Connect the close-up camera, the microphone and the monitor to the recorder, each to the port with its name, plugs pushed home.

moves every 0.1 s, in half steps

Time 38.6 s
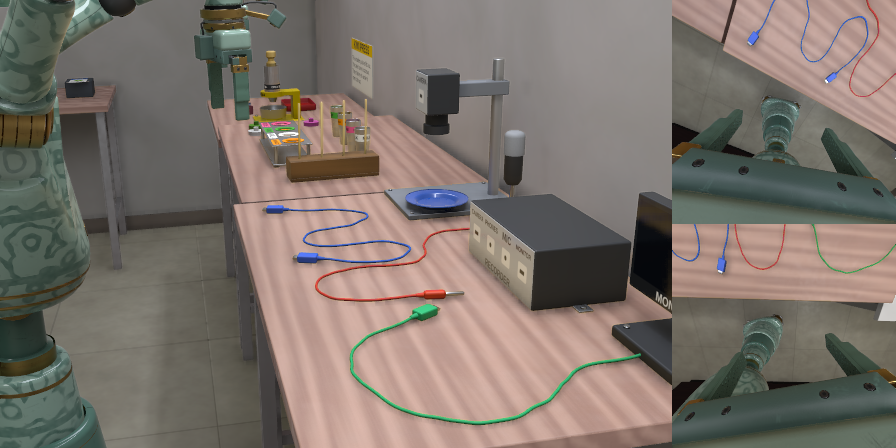C518 R459555566501600500544500410110e416497506 L447552666500600500545500410110e383514695

hold
B501499499
B503498498
R500500500 B505496496
B507494494
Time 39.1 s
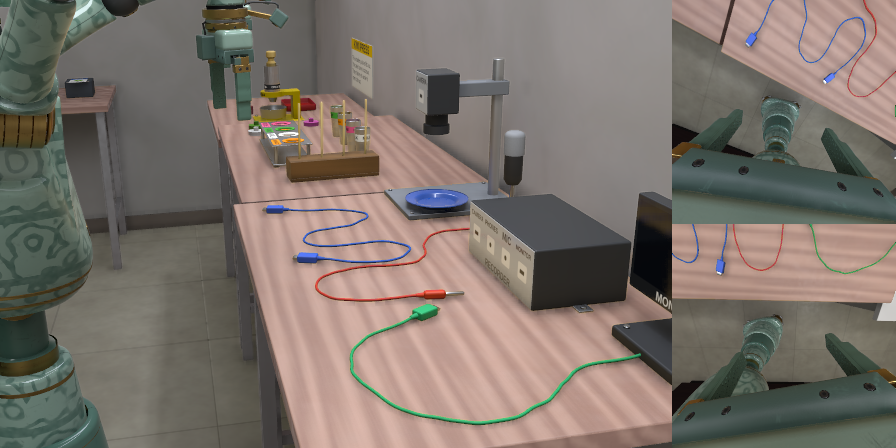C518 R460555564501600500543500410110e417497506 L449552665500600500544500410110e385514695

L500500498 B510492492
B513491490
B515489488
B517487487
B519485485
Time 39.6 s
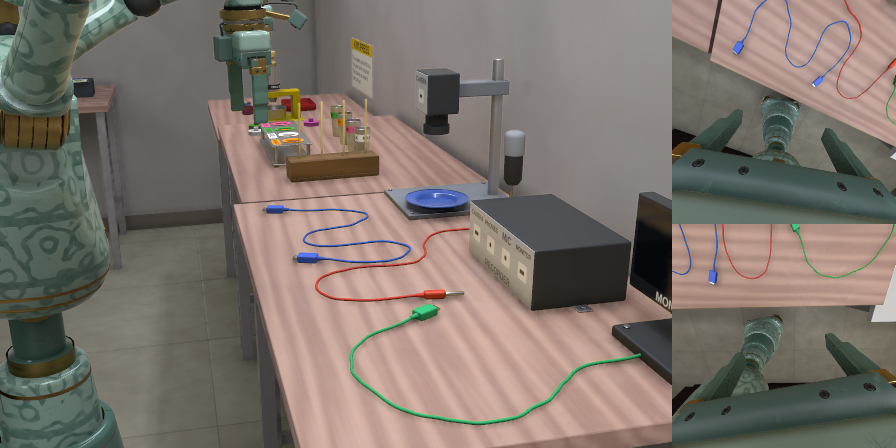C518 R469555558501600500539500408110e422497501 L462552658500600500540500408110e398514691

B521484484
B523482482
B524481481
B525480480
B527479479
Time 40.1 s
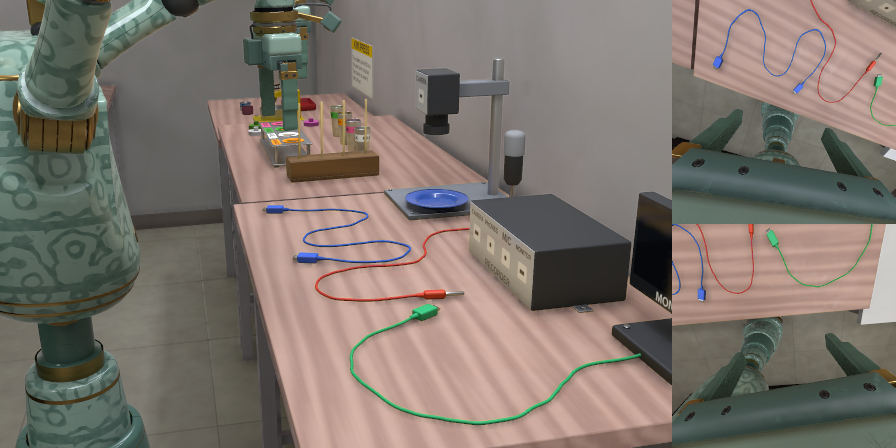C518 R481555545501600500533500405110e431497492 L482552646500600500533500406110e419514684

B528478478
B528478478
B528478478
B529478477
B529477477
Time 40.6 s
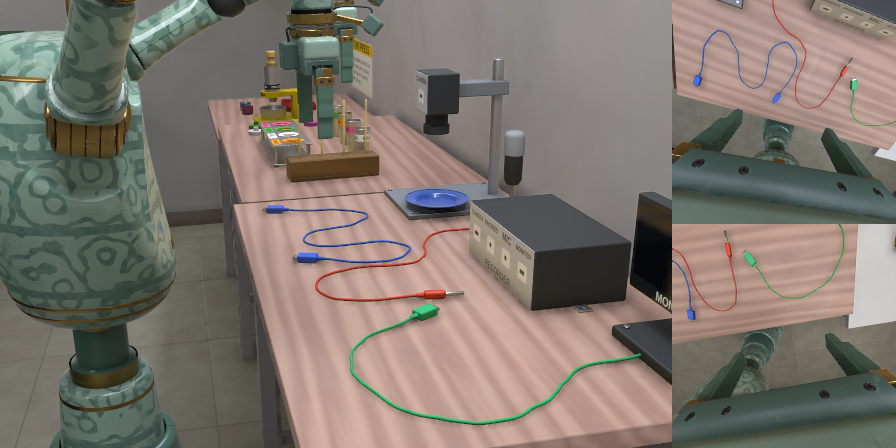C518 R495555529501600500524500403110e441497481 L504552629500600500525500403110e445514673

B529477477
B529478477
B528479478
B526479479
B525480480
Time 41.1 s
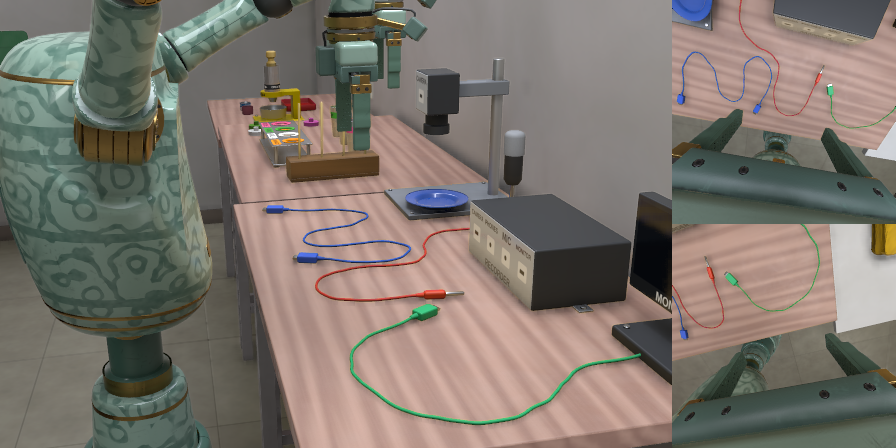C518 R508555512501600500516500401110e449497469 L525552612500600500517500401110e470514659

B525481481
B523482482
B521483483
B520485485
B518487486
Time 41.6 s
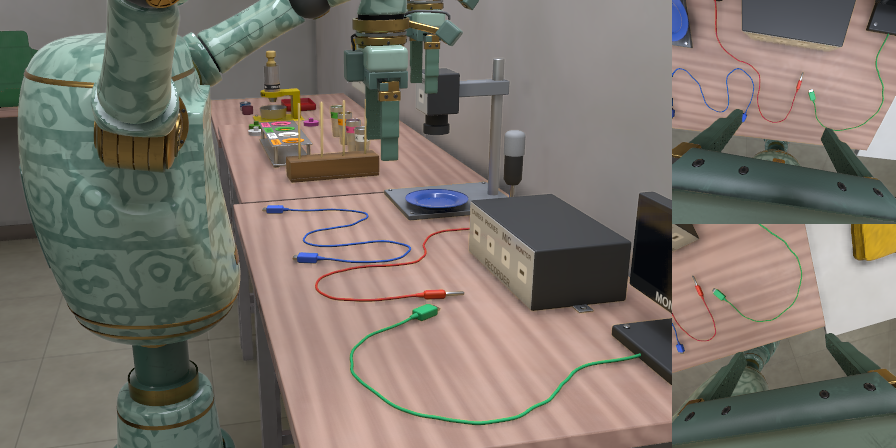C518 R517555498501600500510500400110e455497459 L540552596500600500511500401110e489514647

B515488488
B513490490
B511492492
B508494493
B506495495
